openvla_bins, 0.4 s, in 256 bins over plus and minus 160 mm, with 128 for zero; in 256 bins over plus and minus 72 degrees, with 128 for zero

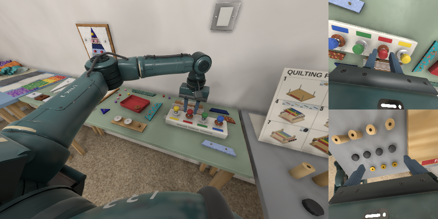R 544 196 180, 0 77 64, 94 22 -27, 110. L 120 4 503, 0 77 63, -94 -22 27, 34. Base. Head 21 40. Camera 407, 0 -77 -64

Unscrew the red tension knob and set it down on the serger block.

128 128 128 128 128 128 255 128 129 129 128 181 171 79 128 128 128 128 128
